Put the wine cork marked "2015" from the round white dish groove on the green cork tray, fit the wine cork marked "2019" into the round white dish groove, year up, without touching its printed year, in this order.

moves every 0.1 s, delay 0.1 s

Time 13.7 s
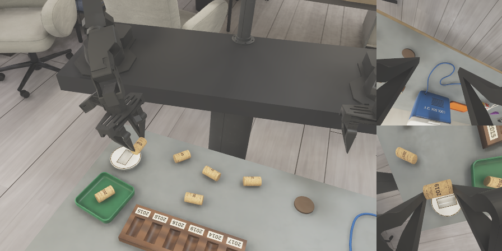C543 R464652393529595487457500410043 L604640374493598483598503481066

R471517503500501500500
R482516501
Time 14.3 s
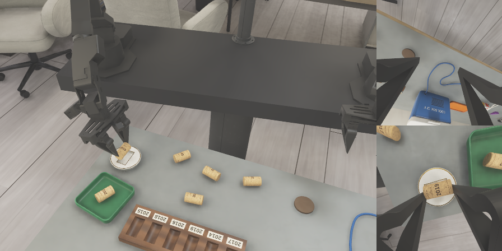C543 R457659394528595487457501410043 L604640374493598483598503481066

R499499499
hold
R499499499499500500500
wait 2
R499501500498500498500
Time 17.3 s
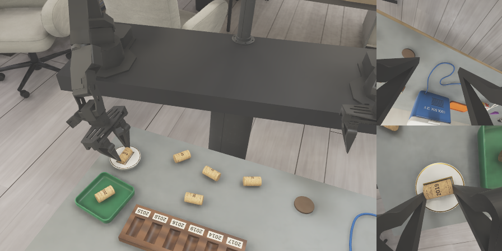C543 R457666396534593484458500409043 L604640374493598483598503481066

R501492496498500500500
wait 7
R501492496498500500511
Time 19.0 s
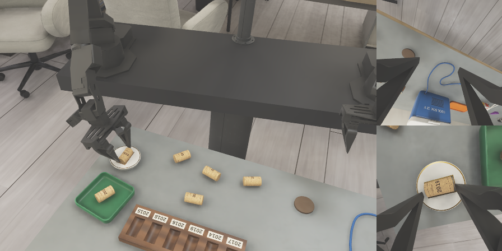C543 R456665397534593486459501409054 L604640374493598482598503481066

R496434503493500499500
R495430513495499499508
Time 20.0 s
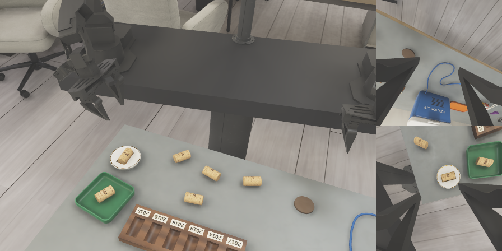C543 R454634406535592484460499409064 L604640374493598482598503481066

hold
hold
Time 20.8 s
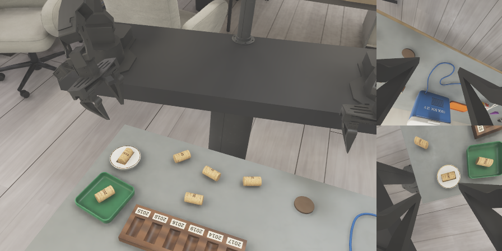C543 R454634406535592484460499409064 L604640374493598482598503481066

done
